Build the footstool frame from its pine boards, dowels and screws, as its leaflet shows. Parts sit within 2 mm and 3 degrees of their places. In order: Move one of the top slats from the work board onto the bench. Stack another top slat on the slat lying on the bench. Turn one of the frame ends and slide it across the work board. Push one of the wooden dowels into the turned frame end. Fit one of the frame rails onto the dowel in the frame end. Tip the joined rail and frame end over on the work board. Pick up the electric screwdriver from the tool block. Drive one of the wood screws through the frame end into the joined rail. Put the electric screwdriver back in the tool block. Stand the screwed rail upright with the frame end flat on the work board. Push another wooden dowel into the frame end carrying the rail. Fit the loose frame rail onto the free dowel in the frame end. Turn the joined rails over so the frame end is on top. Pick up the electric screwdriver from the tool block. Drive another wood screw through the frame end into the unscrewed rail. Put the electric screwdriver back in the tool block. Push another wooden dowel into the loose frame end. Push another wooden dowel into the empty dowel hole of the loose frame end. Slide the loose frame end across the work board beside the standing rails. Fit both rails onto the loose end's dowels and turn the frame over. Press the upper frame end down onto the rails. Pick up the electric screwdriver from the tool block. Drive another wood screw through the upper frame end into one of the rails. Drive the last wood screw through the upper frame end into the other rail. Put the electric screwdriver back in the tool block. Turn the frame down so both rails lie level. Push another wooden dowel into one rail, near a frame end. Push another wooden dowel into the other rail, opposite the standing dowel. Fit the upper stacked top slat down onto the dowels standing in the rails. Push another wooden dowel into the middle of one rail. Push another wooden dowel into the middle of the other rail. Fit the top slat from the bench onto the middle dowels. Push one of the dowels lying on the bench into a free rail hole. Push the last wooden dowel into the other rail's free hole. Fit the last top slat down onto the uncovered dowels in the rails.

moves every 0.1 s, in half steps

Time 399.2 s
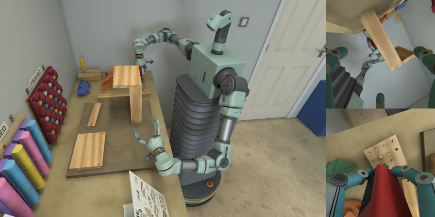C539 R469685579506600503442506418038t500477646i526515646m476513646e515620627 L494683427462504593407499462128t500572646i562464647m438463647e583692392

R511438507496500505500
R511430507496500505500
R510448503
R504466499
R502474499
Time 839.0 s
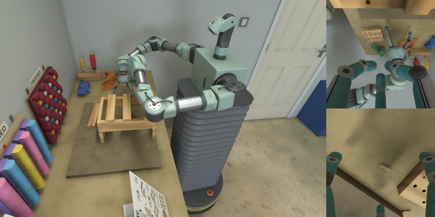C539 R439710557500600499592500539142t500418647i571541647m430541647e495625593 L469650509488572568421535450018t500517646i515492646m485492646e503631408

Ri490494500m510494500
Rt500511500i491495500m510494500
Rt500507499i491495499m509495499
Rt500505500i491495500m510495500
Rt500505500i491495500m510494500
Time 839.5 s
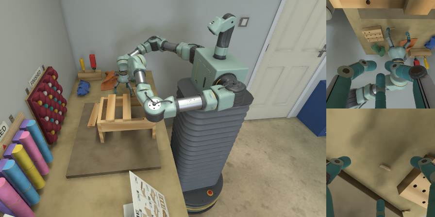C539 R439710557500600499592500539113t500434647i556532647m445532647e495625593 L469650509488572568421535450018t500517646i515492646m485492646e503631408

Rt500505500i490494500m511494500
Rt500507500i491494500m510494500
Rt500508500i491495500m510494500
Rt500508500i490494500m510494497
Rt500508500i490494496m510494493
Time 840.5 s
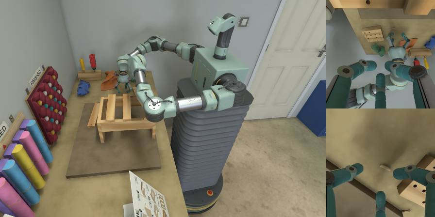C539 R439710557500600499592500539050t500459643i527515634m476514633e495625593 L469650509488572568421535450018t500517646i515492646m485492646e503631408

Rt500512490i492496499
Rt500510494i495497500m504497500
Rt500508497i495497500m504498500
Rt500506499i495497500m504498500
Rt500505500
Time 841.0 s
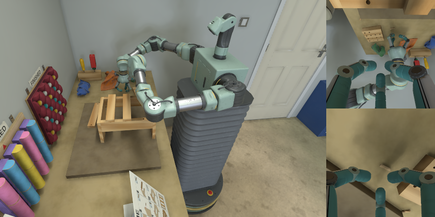C539 R439710557500600499592500539028t500474633i518510633m483510632e495625593 L469650509488572568421535450018t500517646i515492646m485492646e503631408

Rt500504500
Ri499499499
Rt500507496i491495494m508495495
Rt500504500i500500499m500500501
Rt500505497i494497496m506496496
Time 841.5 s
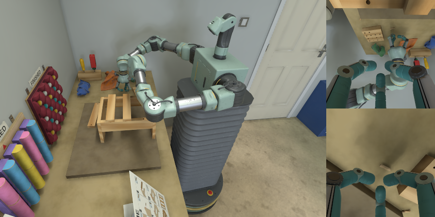C539 R439710557500600499592500539014t500482631i511506630m488507630e495625593 L469650509488572568421535450018t500517646i515492646m485492646e503631408

Rt500500502i504503503m496502503
Rm497502501
hold
hold
hold
Ri501500500
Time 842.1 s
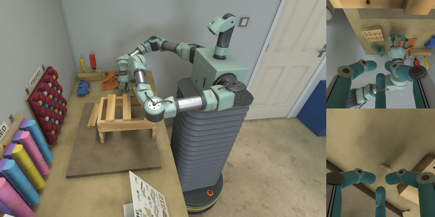C539 R439710557500600499592500539020t500482633i515509633m485509632e495625593 L469650509488572568421535450018t500517646i515492646m485492646e503631408

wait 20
R503498498
R503502498
R503506498500498500500
R503512500
R503516500500496500500
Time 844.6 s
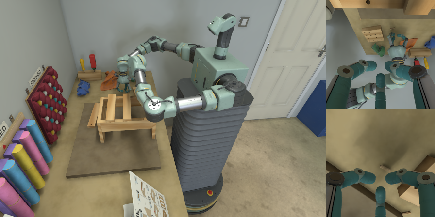C539 R439712557500600499592500540020t500482633i516509633m484509632e495626592 L469650509488572568421535450018t500517646i515492646m485492646e503631408

R503522500
R503522500501496502500
R503524500
R504522502501498502500
R503520500500498500500
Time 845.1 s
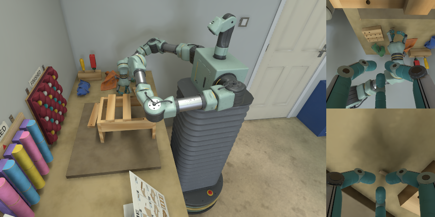C539 R439718558500600500591500542020t500482633i516509633m484509632e494629591 L468650509488572568421535450018t500517646i515492646m485492646e503631408

R504516499500498500500
R503510498
R502504499501498502500
R502500499
hold
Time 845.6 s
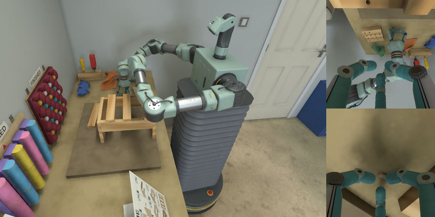C539 R439720558500600500590500544020t500482633i516509633m484509632e494630591 L469650509488572568421535450018t500517646i515492646m485492646e503631408

hold
R504498499
R504508499
R503518498
R503522498
R502520499
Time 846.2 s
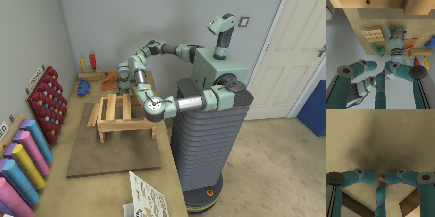C539 R439723558500600500590500544020t500482633i516509633m484509632e494632590 L469650509488572568421535450018t500517646i515492646m485492646e503631408

R502514499
R502512499
R503508498
hold
R503498498500500500500
hold
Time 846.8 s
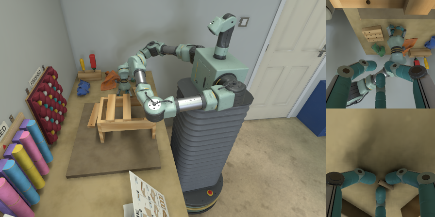C539 R439726558499600500590500543020t500482633i516509632m484509632e493634589 L469650509488572568421535450018t500517646i515492646m485492646e503631408

hold
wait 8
Rt500505500i496498500m504498500
hold
Rt500505500i496498500
Rt500504500i496498500m504498500
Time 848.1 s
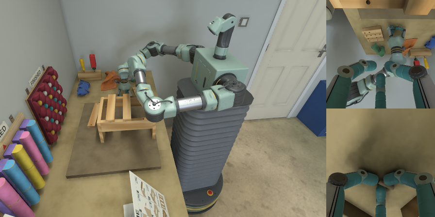C539 R439726558500600500590500543011t500487632i512507632m488507632e493634589 L469650509488572568421535450018t500517646i515492646m485492646e503631408

R503500500t500504500i496498500m504498500
Rt500504500i496498500m504498500
R503498500t500504500i501500500m499500500
Rt500500499i498499499m501499499
Rt500502498i496497497m504497497
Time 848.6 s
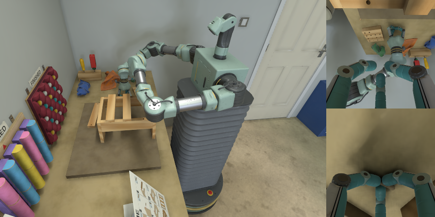C539 R439726558500600500590500543005t500491632i510506632m490506632e493634589 L469650509488572568421535450018t500517646i515492646m485492646e503631408

R503498498i494497496m506497496
hold
Ri495498497
hold
R502498499
Ri495499497
hold
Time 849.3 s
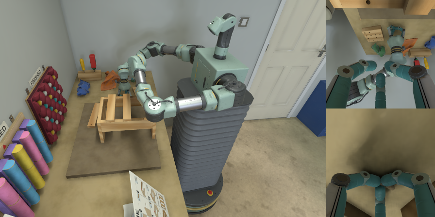C539 R439727558500600500590500543004t500491631i509505632m490505632e493634589 L469650509488572569421535450018t500517646i515492646m485492646e503631408

hold
Rm506499497
hold
R504500499t500502499
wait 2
R502494499
R503488500i494499497
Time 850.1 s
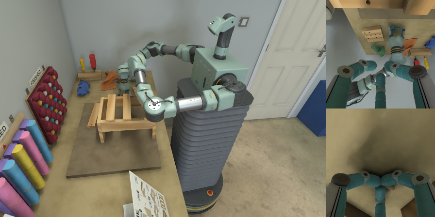C539 R439726558500600500590500544004t500491631i509505632m491505632e493634589 L469650509488572568421535450018t500517646i515492646m485492646e503631408

R503482498
R504476499
R503474498
R503472500
R503472498
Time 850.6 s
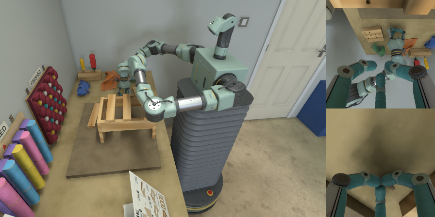C539 R439722558500600500590500544004t500492631i509505632m491505632e494632590 L469650509488572569421535450018t500517646i515492646m485492646e503631408

R503474498
R503480498
hold
hold
hold
R505492496497508500500
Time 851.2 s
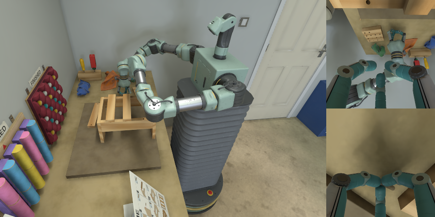C539 R439719558500600500590500543004t500492631i509505632m491505632e494630591 L468650509488572568421535450018t500517646i515492646m485492646e503631408

R508486494492518499500m507499496
R515474486486532495500
R518464478482542493500
R525452470481548492500t500501500i494499497m506499497
R527444466480550490500
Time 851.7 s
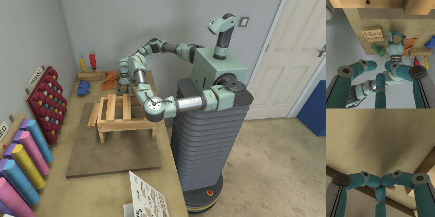C539 R441715555502600492597500525003t500492631i509505632m491505632e497629594 L468650509488572568421535450018t500517646i515492646m485492646e503631408

R531440461479550489500
R531438461480550488500t500501499m507498496
R532438460481550485500
R532436460481550485500
R534438459481548482500m506499496
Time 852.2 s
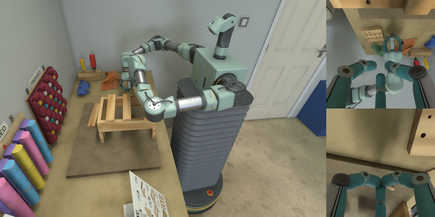C539 R448701546505596474598491483004t500492632i509505632m491505632e502626600 L469650509488572569421535450018t500517646i515492646m485492646e503631408

R532436457480548480500
R532436457480546478500
R532436457482546476500
R534436459482546476500
R534436459482546473500i493499496
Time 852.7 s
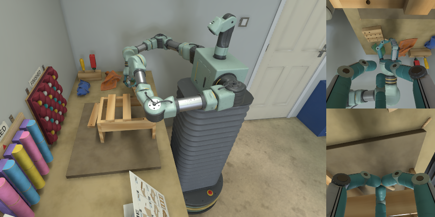C539 R455688536507591458583471453004t500492632i509505632m491505632e506624603 L468650509488572569421535450018t500517646i515492646m485492646e503631408

R534436459482544473500
R531436458482544471500
R531438458482542471500
R532440460483542468500
R531442461484540467500
